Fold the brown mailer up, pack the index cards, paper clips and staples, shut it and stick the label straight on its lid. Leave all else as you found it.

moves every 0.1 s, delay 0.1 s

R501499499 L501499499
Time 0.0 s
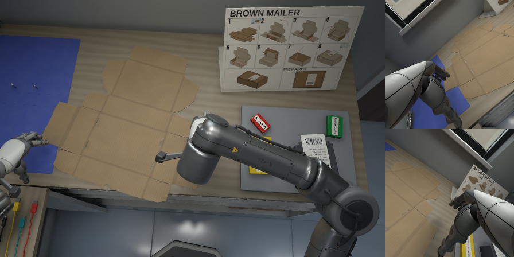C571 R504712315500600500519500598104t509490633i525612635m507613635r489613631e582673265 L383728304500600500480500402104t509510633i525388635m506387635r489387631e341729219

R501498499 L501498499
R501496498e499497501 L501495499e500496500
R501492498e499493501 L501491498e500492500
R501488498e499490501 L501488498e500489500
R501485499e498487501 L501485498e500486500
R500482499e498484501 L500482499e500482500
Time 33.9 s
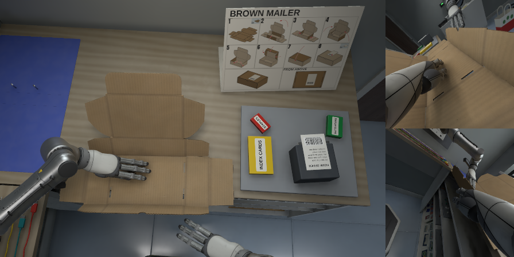C571 R513760242485598509414482548037t530605601i529655604m505661616r481656605e611670194 L435763300508600499401508506039t531395600i529346605m504334610r481343606e360698234

R518500502m500499500 Lt497511511
hold
R499500500m500504495 Lt497510511
Lm506513512
R500498507500499500500
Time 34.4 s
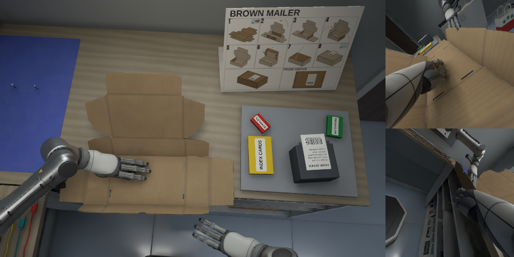C571 R526761244489599506411488544037t530605601i529655604m505660617r481656605e613662196 L435763300508600499401508506040t531396600i529346605m504334610r481343606e359698234

R502496520500496500500 Lt497510510m506513512
R503494531500494500500m500499500
R503493534500494500500 Lt498509509
R503493533500494500500m500504495r500500501
R503492533499494499500
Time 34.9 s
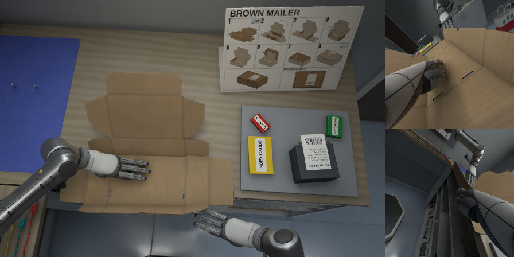C571 R527759255488599505408487537036t530605601i529655604m505660617r482656605e612657208 L435763300508600499401508506040t530396600i529346605m504334609r481343606e360698234

R501492533499494499500r498501499 Lt498506508m506513513
R497492533500494500500r498500500
R490493530500492500500m500499500 Lt499504506
R480494525500491500500r498501498e479496535 Lt499504505
R475497522500491500500m499503496r500501499e477500533 Lt499503503
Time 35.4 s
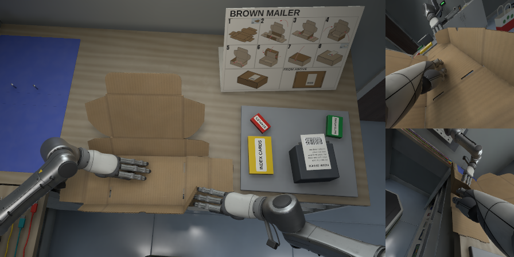C571 R527755272488599503404488524037t530605601i529655604m506662615r481656606e605650225 L435763300508600500401508506039t531395599i529346605m504334609r481343606e359698234

R473499521500491499500m499506493e475503532 Lt499504505m506514514
R472501519500491499500m499507491r501500500e473503532 Lt499504505
R470503512500491500500r500501499 Lt499503504m506515515
R471505503500492500500m500504495r500501499 Lt499504504
R475506495500493500500r500499500 Lt499503503
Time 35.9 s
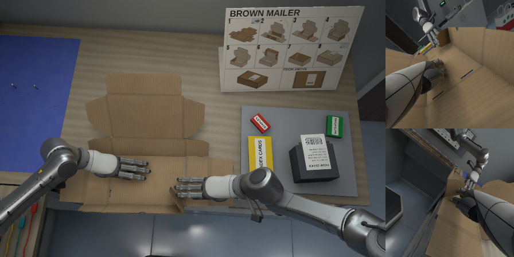C571 R513755282488599501401488507038t530605601i529655605m505662615r481657605e592651241 L435763301508600500401508506038t531394599i529346605m505333608r481343605e359698234

R481506489500495500500 Lt500502502
R487506487500496500500 Lt499502503
R491505489 Lm506516516
Lt500501502r500500499
R504497503500501500500 Lt500499500
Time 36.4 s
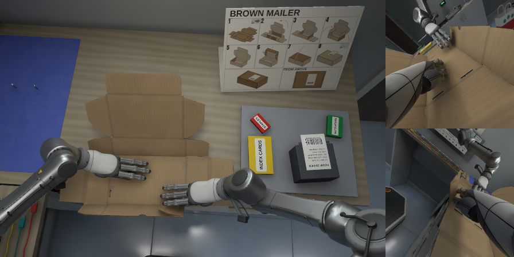C571 R504759279488599500401488498038t530605601i528655605m505662615r481656605e586654246 L435763301508600500401508506039t531394598i529346605m505333608r481343605e359698234

R515492513500504499500 Lt500499499m505518516r501504504
R525489514500507499500i501500500 Lt500501501r500499498
R532490504501509500500 Lt499502502
R534493491501510500500 L496507497500502506500t499502503
R532496480500511500500 Lt500501501r500498496
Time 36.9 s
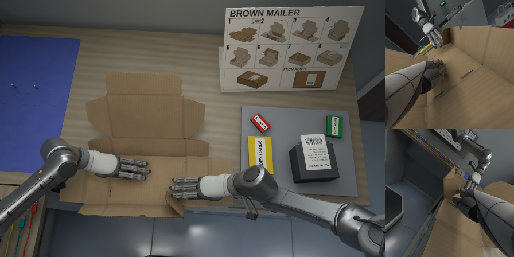C571 R511756282488599501401488506038t530605601i529655604m505662615r481656605e592650241 L435763301509600500401509506038t531393598i529346605m505334609r481345607e359698234

R523498481500508500500 Lt499502503m505517516r500498496
R511499490 Lr500498495
Lt499503504
Lm505518516
L496507497t499503504m504518517r500500501
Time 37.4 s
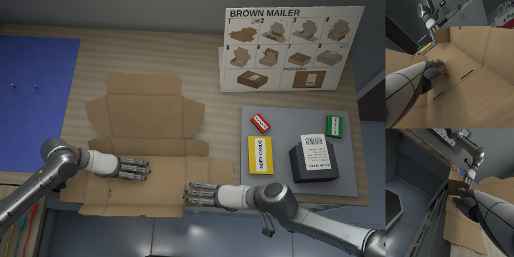C571 R523754276488599503402488518038t530605601i529655604m505662615r481656605e601649231 L435763301508600500401508506038t531393599i529346605m505334609r481344604e359698234

hold
hold
R498499498 Lt499504504m504518517
Lt499504505m504519517
Lt499505506
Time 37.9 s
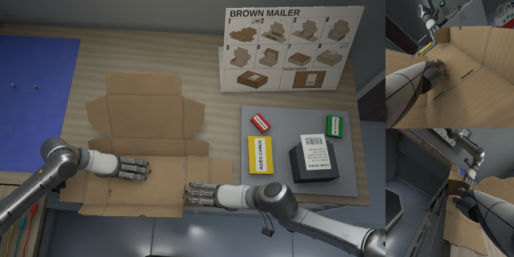C571 R523754276488599502402488518038t530605601i529655604m505662615r481656605e601649231 L435763301508600500401508507038t531394599i529346605m505334609r481344605e359698234

hold
hold
R519500512499501497500 Lt499505506
R538500524499502494500
R545499531499503493500 Lt498506506
